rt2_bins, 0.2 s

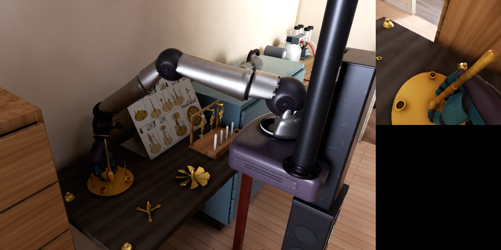R 570 275 31, -29 -18 -94, -7 98 -17, 19, tips 15 23 125, 15 71 125, 7 44 74, -10 40 66, -21 39 59. Base. Camera -196 796 740, 53 -69 -49, -79 -62 2

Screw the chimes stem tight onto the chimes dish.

0 128 128 128 127 129 142 207 128 128 128 128 128 128 128 128 128 128 128 128 128 128 128 128 128 128
